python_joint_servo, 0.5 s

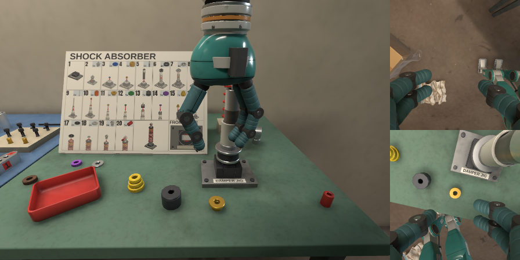R joints 93 90 -90 136 -90 72 4, 323 -276 144, 0 -1 -100, -47 -88 0, 48, tips 0 -33 146, 12 32 147, -12 32 146. L joints 69 119 -50 114 -65 90 -71, 316 464 308, 0 0 -100, 0 -100 0, 60, tips 0 39 145, 12 -38 146, -12 -38 146. Torso joints 472. Base. Head -46 25. Camera 172 -66 277, 63 -65 -42, -72 -70 0
right.servo_j([1.629, 1.564, -1.571, 2.374, -1.567, 1.249, 0.064])
right.gripper.move(0.048)
right.move_thumb(0.000, -0.033, 0.146)
right.move_index(0.012, 0.032, 0.147)
right.move_middle(-0.012, 0.032, 0.146)
left.servo_j([1.202, 2.081, -0.868, 1.992, -1.127, 1.575, -1.243])
left.gripper.move(0.060)
left.move_thumb(0.000, 0.039, 0.145)
left.move_index(0.012, -0.038, 0.146)
left.move_middle(-0.012, -0.038, 0.146)
torso.move(0.472)
base.move(0.000, 0.000, 0.000)
head.move(-0.798, 0.431)

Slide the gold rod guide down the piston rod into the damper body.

right.servo_j([1.471, 1.466, -1.626, 2.344, -1.783, 1.144, 0.161])
right.move_thumb(0.000, -0.034, 0.145)
left.servo_j([1.201, 2.080, -0.869, 1.991, -1.127, 1.575, -1.243])
